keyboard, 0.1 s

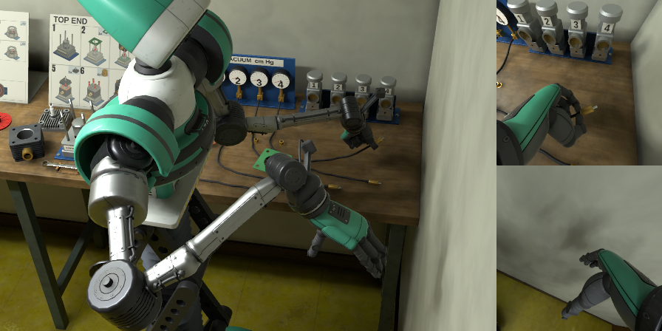R 138 960 881, 0 100 0, 97 0 -24, 96, tips 15 -12 123, 21 106 124, 4 106 125, -13 107 122, -28 104 102. L 317 1333 1648, 54 83 -12, 31 -33 -89, 0, tips 17 -36 106, 20 -54 108, 6 -45 63, -10 -42 56, -22 -42 51. Base. Camera 1382, -2 64 76, 100 4 0

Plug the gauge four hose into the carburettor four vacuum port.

L> d4 r1 w5 k3 q5 l2
